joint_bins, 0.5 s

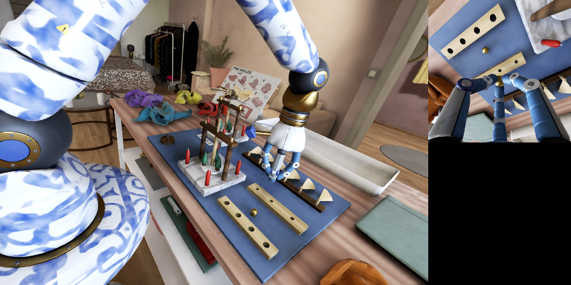R joints 1 30 -14 99 8 52 -49, 522 -94 119, 0 -1 -100, 86 51 0, 11, tips 0 -13 146, 11 7 146, -12 7 146. Torso joints 526. Base. Camera 129 -324 408, 54 70 -47, 82 -55 14

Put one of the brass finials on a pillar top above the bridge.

86 106 133 116 116 159 182 0 128 128 128 128 128 128 128 128 128 128 128 128 128
